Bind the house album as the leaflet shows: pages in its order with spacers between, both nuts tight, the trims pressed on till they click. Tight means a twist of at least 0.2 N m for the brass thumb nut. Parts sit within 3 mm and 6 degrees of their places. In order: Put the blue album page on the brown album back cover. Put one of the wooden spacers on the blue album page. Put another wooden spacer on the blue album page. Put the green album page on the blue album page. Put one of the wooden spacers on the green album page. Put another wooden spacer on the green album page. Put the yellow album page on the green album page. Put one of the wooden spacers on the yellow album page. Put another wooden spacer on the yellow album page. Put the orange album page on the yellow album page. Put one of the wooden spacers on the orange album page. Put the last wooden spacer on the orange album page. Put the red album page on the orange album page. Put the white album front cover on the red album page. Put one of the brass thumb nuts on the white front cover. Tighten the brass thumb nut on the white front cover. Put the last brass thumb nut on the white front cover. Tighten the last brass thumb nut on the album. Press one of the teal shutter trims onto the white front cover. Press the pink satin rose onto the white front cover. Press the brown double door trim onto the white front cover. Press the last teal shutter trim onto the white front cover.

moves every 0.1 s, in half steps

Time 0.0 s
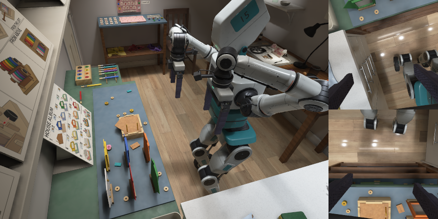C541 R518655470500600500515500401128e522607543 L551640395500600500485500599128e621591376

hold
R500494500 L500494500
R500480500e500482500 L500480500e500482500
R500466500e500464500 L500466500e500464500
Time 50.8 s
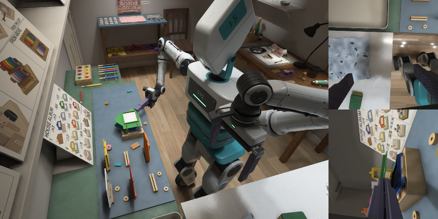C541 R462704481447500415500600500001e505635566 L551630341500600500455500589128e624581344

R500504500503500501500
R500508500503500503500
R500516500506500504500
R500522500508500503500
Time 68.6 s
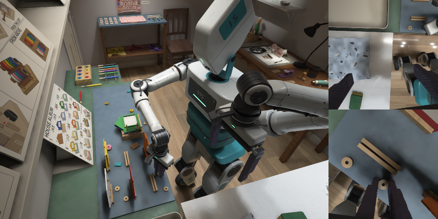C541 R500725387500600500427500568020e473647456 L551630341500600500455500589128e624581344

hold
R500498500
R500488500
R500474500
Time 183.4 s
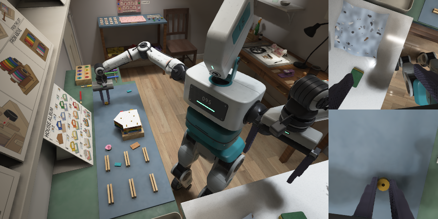C541 R406724520500600500404500471024e475634541 L581630338500600500432500573128e650583361

R505470461500488500500
R511462434500482500500
R518460416500476500500
R525460406500472500500
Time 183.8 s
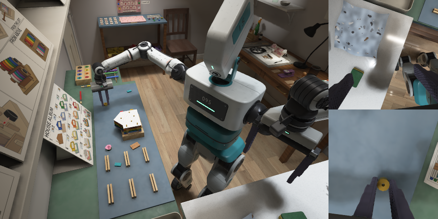C541 R408716507500600500409500459024e474634541 L581630338500600500432500573128e650583361

R531460406500470500500
R538458407499468498500
R544458411499468498500
R551458415499468498500
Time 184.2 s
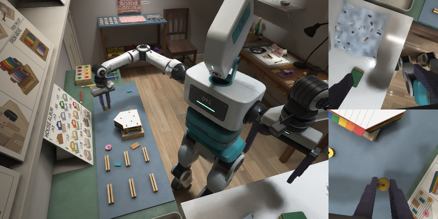C541 R417707487500600500421500438024e472637538 L581630338500600500432500573128e650583361

R558456423499468498500
R566456426499468498500
R576462434499468498500
R584468442499468498500
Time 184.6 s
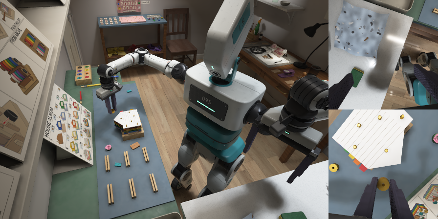C541 R431698471500600500439500421024e468641535 L581630338500600500432500573128e650583361

R588476447499468498500e486506487
R593482447499466498500e483506481
R595484448499466498500e479516472
R592486452501468497500
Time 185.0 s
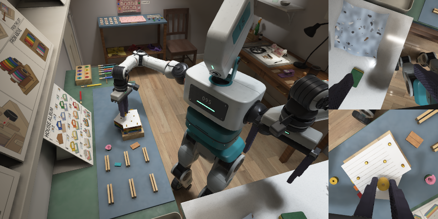C541 R452693459499600500461500408024e465643531 L581630338500600500432500573128e650583361

R576494459500472496500
R556500469498480496500
R533504481499490498500
R512506493499496498500
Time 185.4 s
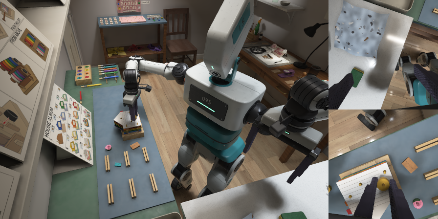C541 R464692452500600500476500403024e460648523 L581630338500600500432500573128e650583361

hold
R500502500
hold
hold
R502504499
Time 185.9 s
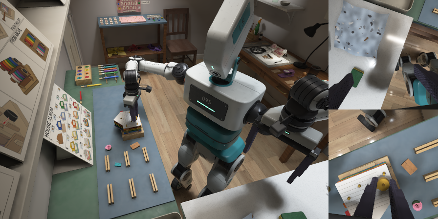C541 R465693452501600500477500403024e461648523 L581630338500600500432500573128e650583361

R506508499
R510514498
R510520498
R510522498
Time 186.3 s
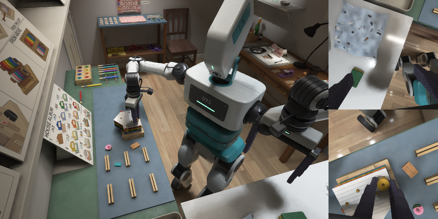C541 R467697451501600500476500403024e461649524 L581630338500600500432500573128e650583361

R508520499
R504518498
R502514499
R500510500
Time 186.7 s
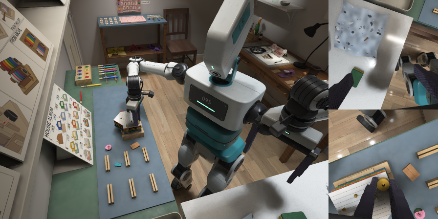C541 R467700451500600500476500403024e461649524 L581630338500600500432500573128e650583361

R500506500
hold
R500502500
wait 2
R500502500500546500500
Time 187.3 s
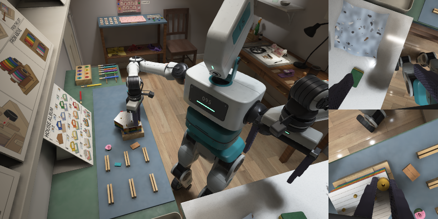C541 R468701451501600500472500404024e461649524 L581630338500600500432500573128e650583361

R500502500500590500500
R500502500500606500500
R500502500500608500500
R500502500500608500500
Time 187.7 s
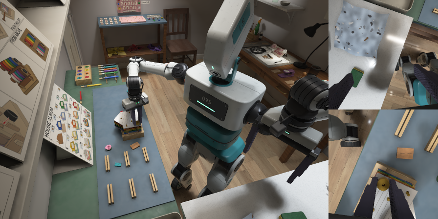C541 R468701451500600500412500453024e461650525 L581630338500600500432500573128e650583361

R500502500500608500500
R500502500500606500500
R500502500501606502500
R500502500501608502500
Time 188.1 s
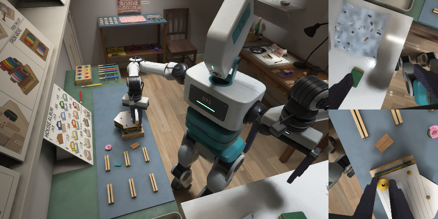C541 R468701451500600500405500532024e461650524 L581630338500600500432500573128e650583361

R500502500500608500500
R500502500500608500500
R500502500500608500500
R500502500500608500500e499496498
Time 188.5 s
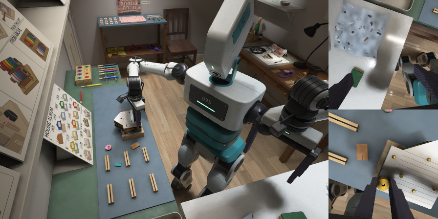C541 R468701451500600500459500591024e461650524 L581630338500600500432500573128e650583361

R500502500500608500500
R500502500500606500500
R500502500500606500500
R500502500501606502500
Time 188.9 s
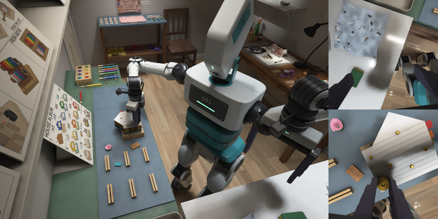C541 R468701451500600500539500592024e461650524 L581630338500600500432500573128e650583361

R500502500501606502500
R500502500500606500500
R500502500500600500500
R500502500500562500500
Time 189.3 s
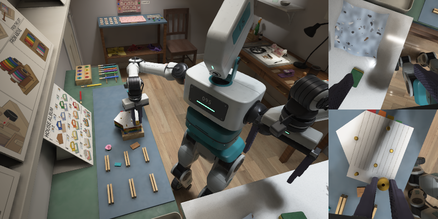C541 R468701451500600501591500541024e461650523 L581630338500600500432500573128e650583361

hold
hold
R500502500500500500500
hold
R500502500500500500512
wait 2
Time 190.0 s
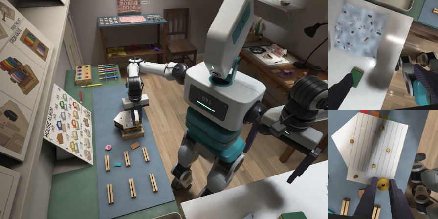C541 R468701451500600501593500537024e461651523 L581630338500600500432500573128e650583361

hold
hold
hold
R500500500500492500500
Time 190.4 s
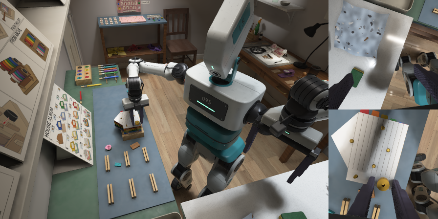C541 R468701451500600501592500539036e461651523 L581630338500600500432500573128e650583361

R500500500500454500500
R500500500500412500500
R500498500499396498500
R500498500499394498500
